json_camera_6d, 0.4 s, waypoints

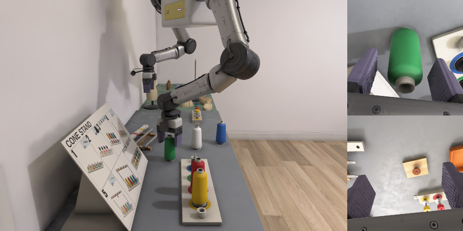R -149 -159 1545, 1 96 29, 14 -29 95, 94. L -17 108 1077, 1 96 28, 83 15 -53, 72. Base. Camera 497, -1 -96 -29
{"right": {"position": [-0.149, -0.159, 1.545], "rotation": [-0.991, -0.025, 0.133, 0.135, -0.285, 0.949], "gripper": 0.094}, "left": {"position": [-0.017, 0.108, 1.077], "rotation": [0.553, -0.243, 0.797, 0.833, 0.147, -0.533], "gripper": 0.072}, "base": [0.000, 0.000, 0.000]}

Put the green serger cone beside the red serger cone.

{"right": {"position": [-0.149, -0.159, 1.545], "rotation": [-0.991, -0.025, 0.132, 0.134, -0.286, 0.949], "gripper": 0.094}, "left": {"position": [-0.017, 0.118, 1.081], "rotation": [0.553, -0.242, 0.797, 0.833, 0.148, -0.533], "gripper": 0.041}, "base": [0.000, 0.000, 0.000]}
